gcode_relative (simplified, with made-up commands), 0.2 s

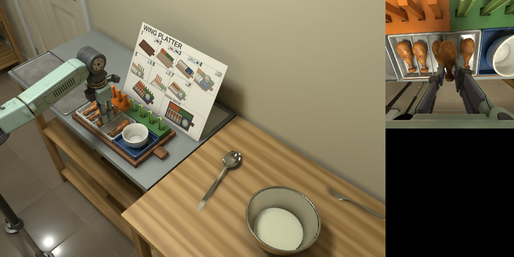R 525 -382 88, 0 1 -100, -6 -100 -1, 21. Base. Camera 28 -1244 1035, 51 45 -74, 66 -75 0

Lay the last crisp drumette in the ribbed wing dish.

G91 G1 X-0.4 Y-5.1 Z-10.9 A0.0 B0.0 C0.0 S18.3
